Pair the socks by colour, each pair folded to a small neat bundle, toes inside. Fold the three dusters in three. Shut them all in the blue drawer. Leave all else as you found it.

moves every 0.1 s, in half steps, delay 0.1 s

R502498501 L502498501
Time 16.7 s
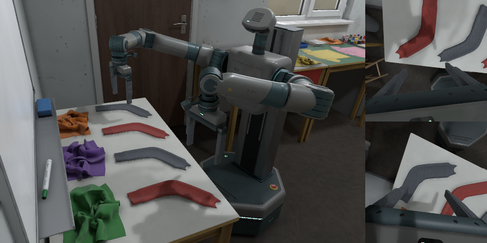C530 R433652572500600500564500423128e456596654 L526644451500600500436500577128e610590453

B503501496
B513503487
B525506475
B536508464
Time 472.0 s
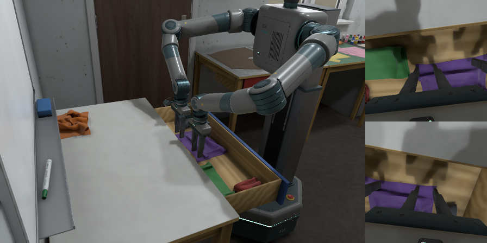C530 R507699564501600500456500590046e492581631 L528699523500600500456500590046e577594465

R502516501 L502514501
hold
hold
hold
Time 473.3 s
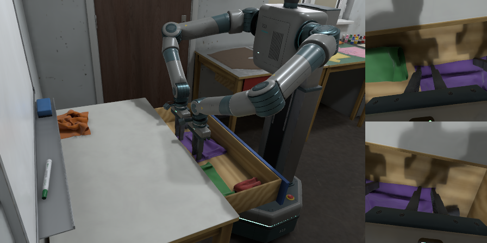C530 R507702564500600500455500590032e493583630 L528702523500600500456500590032e577595466

R503498499500500500493 L502498501500500500492
hold
L499498502
hold
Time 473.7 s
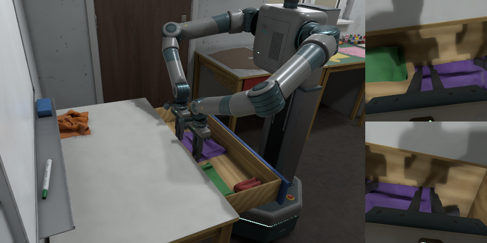C530 R507702564500600500455500590025e493583630 L528702523500600500456500590024e577596466

R503498499500500500494 L499498502499500502494
L501498503
hold
L502498501500500500500
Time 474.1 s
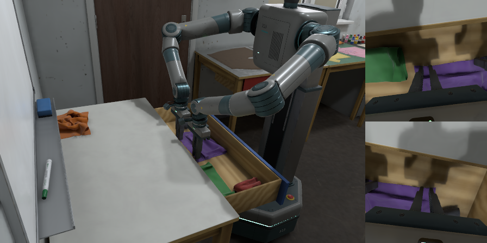C530 R507702564500600500455500590019e493583630 L527702524500600500456500590018e576596466

L502498501
R502498501499500502495 L502498501500500500494
hold
R503498499 L501498503
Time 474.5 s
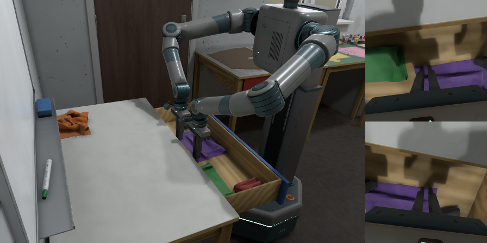C530 R507702564500600500455500590014e493583630 L528702524500600500456500590012e576596466

hold
hold
R502498501500500500495 L502498501500500500496
hold
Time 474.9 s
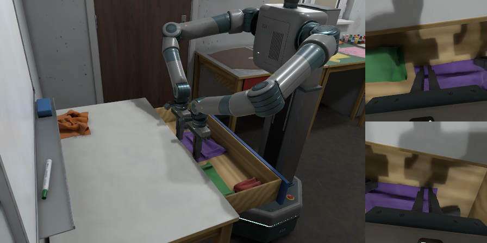C530 R507702563500600500455500590007e493583630 L527702524500600500456500590006e576596466

R502498501 L502498501
hold
R502498501500500500493 L501498503500500500494
hold
hold
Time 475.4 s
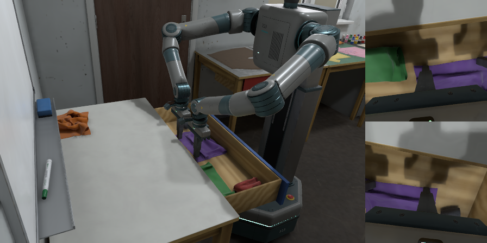C530 R507702563500600500455500590000e493583630 L527702524500600500456500590000e576596466

hold
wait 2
R500498500500500500515 L501498498500500500515
R500498500500500500531 L502498496500500500531
R499498502 L501496494
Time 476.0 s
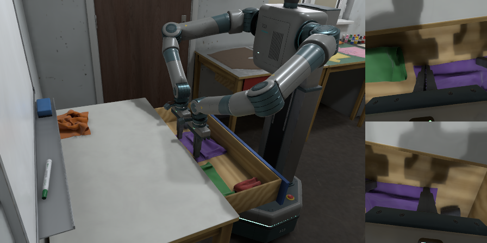C530 R507702563500600500455500590013e493583630 L527702524500600500456500590029e576596466

R498496504500500500518 L501496492500500500515
L501496492
R498496504
R499500502 L500500496
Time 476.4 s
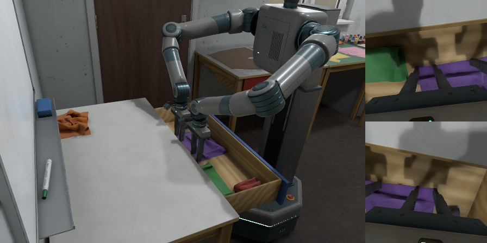C530 R507702564500600500455500590046e493583630 L527702523500600500456500590046e577595466

R500504500 L501504498
R500510500 L500508500
R502510501 L502510501
R502510501 L502508501
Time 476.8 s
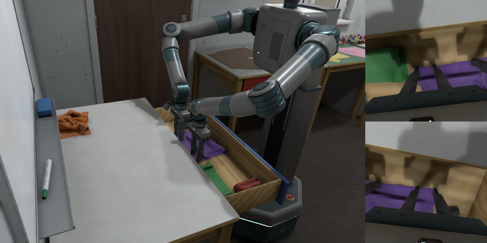C530 R506702564500600500455500590046e493583630 L527702522500600500456500590046e577596466

hold
hold
hold
R502510501500500500492 L502508501500500500491
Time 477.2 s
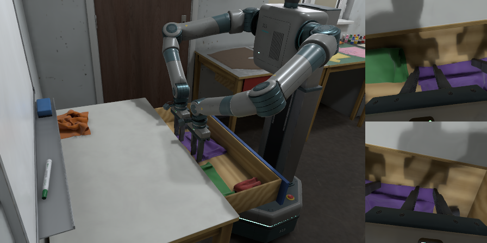C530 R506702564500600500455500590046e493583630 L527702522500600500456500590046e577596466

R502508501
hold
hold
R501508503500500500493 L502506501500500500494
